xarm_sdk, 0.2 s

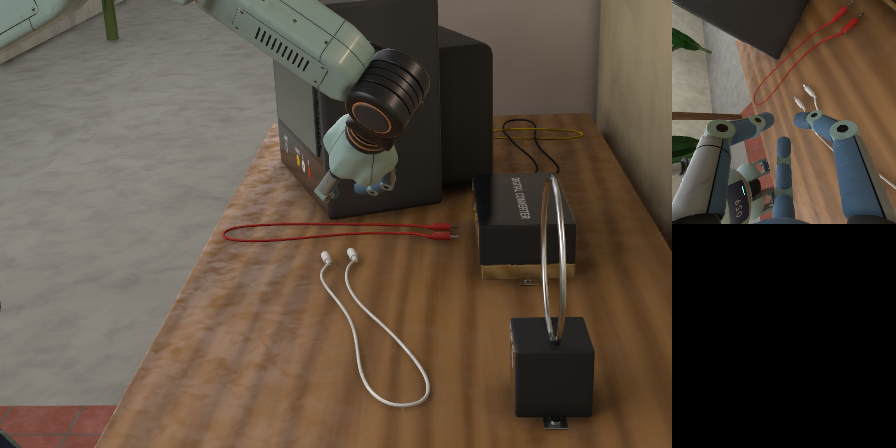R 535 122 153, -27 72 -64, 24 -59 -77, 28, tips 0 -22 146, 19 11 146, -19 11 147. Base. Camera 649 -1134 569, -10 93 -35, 99 8 -6
arm.set_servo_cartesian([534.9, 121.9, 153.2, -129.5, -0.5, 21.2])
arm.set_gripper_position(165)
arm.move_thumb(0.0, -21.7, 146.3)
arm.move_index(18.6, 10.8, 146.4)
arm.move_middle(-19.4, 10.9, 146.8)
base.move(0.0, 0.0, 0.0)

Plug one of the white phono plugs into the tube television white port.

arm.set_servo_cartesian([532.3, 131.9, 154.7, -125.1, -0.1, 25.8])
arm.set_gripper_position(167)
arm.move_thumb(0.0, -21.8, 146.3)
arm.move_index(18.7, 11.0, 146.2)
arm.move_middle(-19.5, 10.9, 146.2)
base.move(0.1, -0.1, 0.0)
